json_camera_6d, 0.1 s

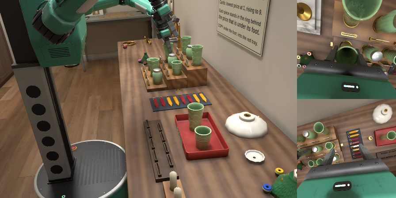R 110 -293 1081, 48 76 43, 6 46 -89, 80. L 121 -296 1474, 30 85 44, 12 42 -90, 56. Base. Camera 1313, -6 -89 -46
{"right": {"position": [0.110, -0.293, 1.081], "rotation": [0.874, -0.451, -0.180, 0.056, 0.462, -0.885], "gripper": 0.080}, "left": {"position": [0.121, -0.296, 1.474], "rotation": [0.946, -0.323, -0.022, 0.123, 0.422, -0.898], "gripper": 0.056}, "base": [0.000, 0.000, 0.000]}

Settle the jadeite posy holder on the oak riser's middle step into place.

{"right": {"position": [0.110, -0.293, 1.081], "rotation": [0.874, -0.451, -0.179, 0.056, 0.461, -0.885], "gripper": 0.080}, "left": {"position": [0.122, -0.298, 1.473], "rotation": [0.963, -0.270, 0.002, 0.126, 0.440, -0.889], "gripper": 0.046}, "base": [0.000, 0.000, 0.000]}
